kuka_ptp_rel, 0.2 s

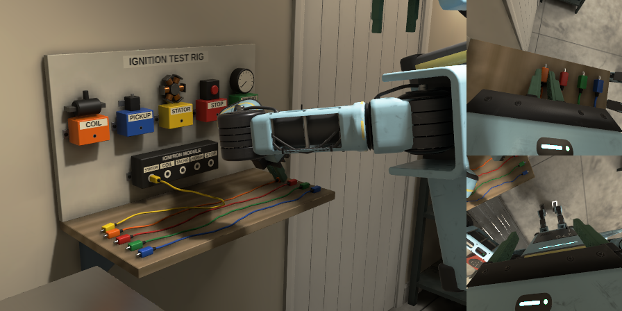R joints 150 6 -73 84 -49 111 -88, 298 20 1354, 0 0 -100, 0 -100 0, 110. L joints 98 37 -89 82 107 -57 -45, 570 114 947, 7 -57 -82, -99 -14 1, 12. Torso joints 467. Camera -470 1021 1383, 78 -56 -26, -58 -81 0

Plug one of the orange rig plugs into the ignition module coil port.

R: PTP_REL {A1 0.05, A2 0.01, A3 0.03, A4 0.06, A5 0.04, A6 -0.01, A7 0.07}
L: PTP_REL {A1 2.19, A2 1.03, A3 -0.10, A4 2.16, A5 -0.13, A6 -0.40, A7 3.42}
L: GRIP(0.5)
